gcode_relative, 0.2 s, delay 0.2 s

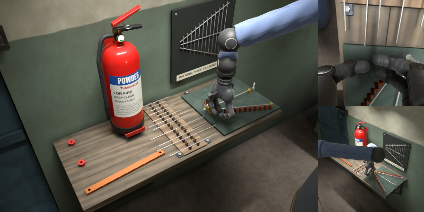R 443 -681 57, 0 0 -100, 81 -59 0, 3, tips 0 -14 158, 15 13 160, -15 12 160. Base. Camera 289 333 925, 31 -71 -63, -92 -39 -2

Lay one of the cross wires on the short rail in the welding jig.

G91 G1 X8.9 Y42.4 Z-4.8 A0.0 B0.0 C0.0 S3.7
